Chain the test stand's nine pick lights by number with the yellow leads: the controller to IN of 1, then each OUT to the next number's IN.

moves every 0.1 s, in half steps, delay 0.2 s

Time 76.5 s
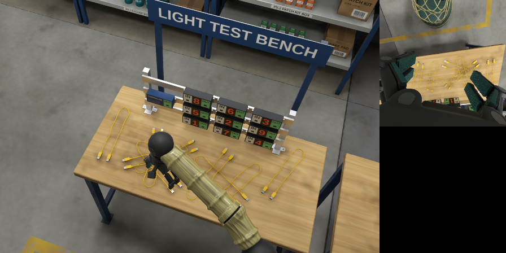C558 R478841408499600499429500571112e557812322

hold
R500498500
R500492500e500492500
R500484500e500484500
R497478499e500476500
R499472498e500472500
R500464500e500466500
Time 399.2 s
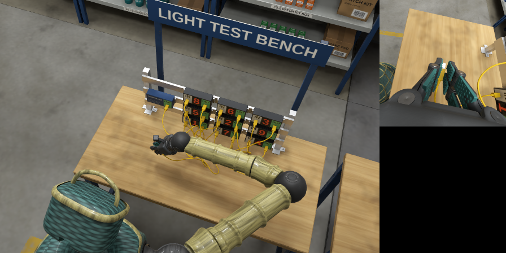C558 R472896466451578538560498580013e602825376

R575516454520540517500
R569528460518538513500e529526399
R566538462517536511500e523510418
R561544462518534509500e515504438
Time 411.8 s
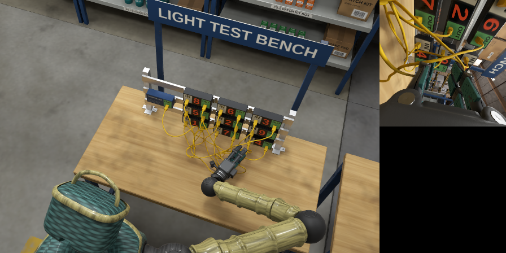C558 R564899461564502577501400502038e610836354

R493498486
R495498491
hold
hold
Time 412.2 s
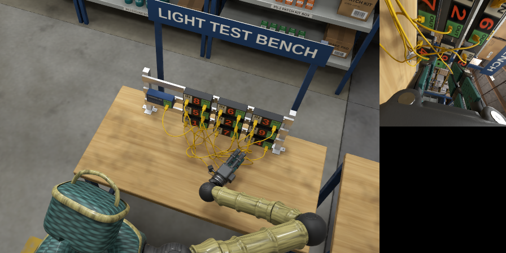C558 R563899457564502577501400502038e610836352

hold
hold
hold
hold
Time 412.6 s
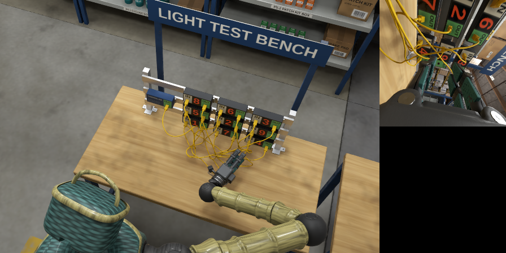C558 R563899457564502577500400502038e610836352

R497500495500500500540
R491496478500500500540
R483490459501500502540
R477486447506496515540
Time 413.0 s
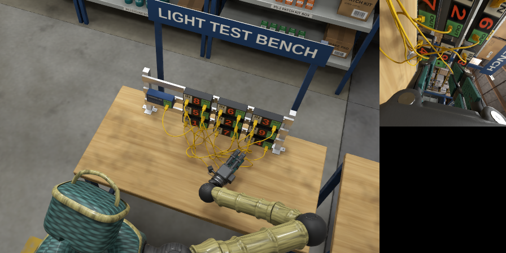C558 R562899455564502577501400502059e610836351

R473484444511492530531
R474480455519488549500
R476480467524486564500
R476480472526484572500
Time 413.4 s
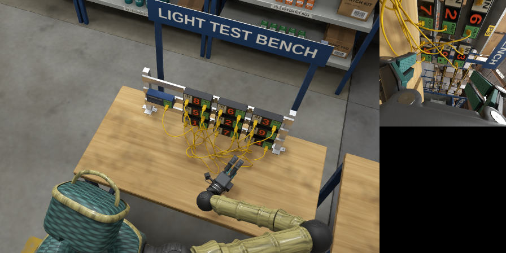C558 R557895444558509581524403494112e614833342

R476480472527482574500
R476480472529482573500
R476480472528482571500
R477480473525484566500
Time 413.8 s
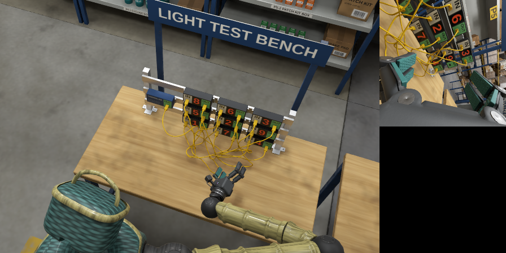C558 R552891438540520589572433482112e618826325

R479482477521484559500
R482484482519486551500
R487486484516488544500
R489490488513492534500
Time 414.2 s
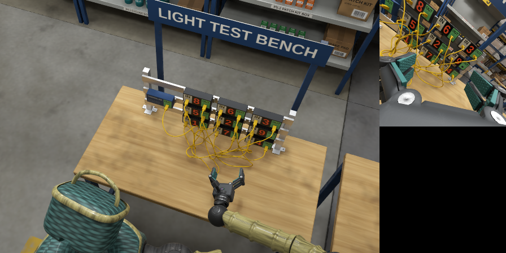C558 R547887432522518596596476483112e619820311

R491494491510494524500
R493496495506496515500
R495496496505496509500
R496498497503498505500
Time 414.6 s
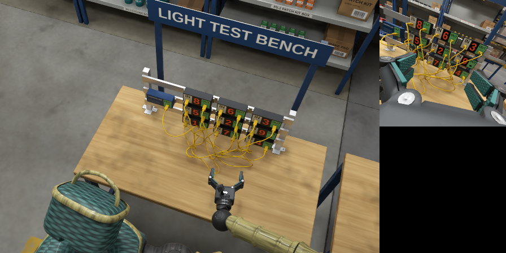C558 R546886430514515598599497486112e619818307

hold
hold
hold
hold
R499498498
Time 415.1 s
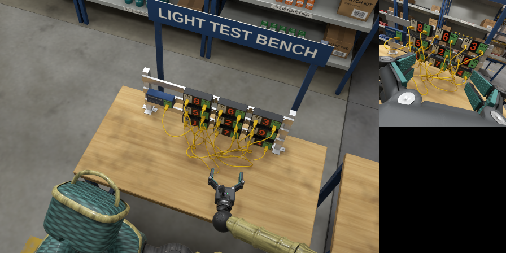C558 R545885430513514598599500487112e619818306

hold
hold
hold
hold
